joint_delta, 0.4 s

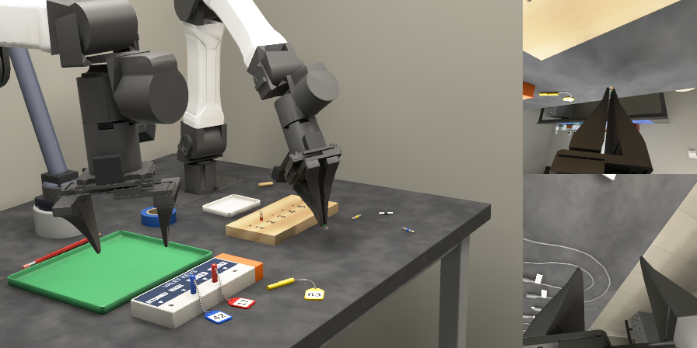R joints -2 27 62 85 91 51, 444 -285 155, 10 -3 -99, 80 60 6, 75. L joints 21 5 122 17 86 -17, 422 163 45, 52 -28 -80, 60 79 11, 4. Camera 1117 -959 495, -56 78 -27, 81 58 -3

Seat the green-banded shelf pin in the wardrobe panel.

L526505472543535432496
